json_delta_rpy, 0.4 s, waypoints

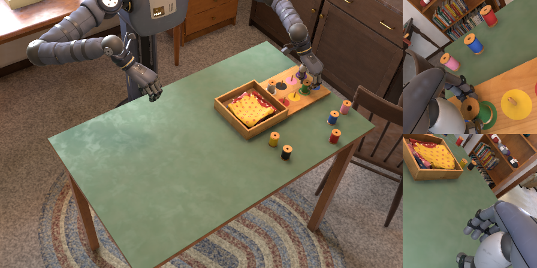R 472 -274 173, 8 5 -100, 81 57 9, 29, tips 15 25 124, 21 69 125, 4 69 125, -13 70 121, -27 72 110. L 665 356 60, 0 0 -100, -98 -20 0, 27, tips 15 -24 124, 24 -67 125, 6 -66 125, -10 -43 56, -22 -42 51. Base. Camera 1520 -838 1310, -52 40 -75, 57 82 4

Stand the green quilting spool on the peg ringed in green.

{"right": {"position": {"x": 0.1, "y": 0.1, "z": 0.0}, "rotation": {"roll": 0.1, "pitch": 0.0, "yaw": 0.0}, "thumb": {"thumb_x": 0.1, "thumb_y": -0.1, "thumb_z": 0.0}, "index": {"index_x": 0.0, "index_y": 0.5, "index_z": -0.7}, "little": {"little_x": 0.0, "little_y": 0.2, "little_z": 0.0}}, "left": {"position": {"x": 0.0, "y": -0.2, "z": -0.7}, "rotation": {"roll": 0.0, "pitch": 0.1, "yaw": 0.0}, "grip": 0.43, "thumb": {"thumb_x": -0.1, "thumb_y": 7.7, "thumb_z": 0.1}, "index": {"index_x": 0.2, "index_y": -9.3, "index_z": 0.1}, "middle": {"middle_x": -0.5, "middle_y": -9.3, "middle_z": 0.0}, "ring": {"ring_x": 0.0, "ring_y": 1.0, "ring_z": 1.0}, "little": {"little_x": 0.0, "little_y": 1.0, "little_z": 1.0}}, "base": {"forward": 0.1, "left": 0.0, "turn_left": 0.0}}
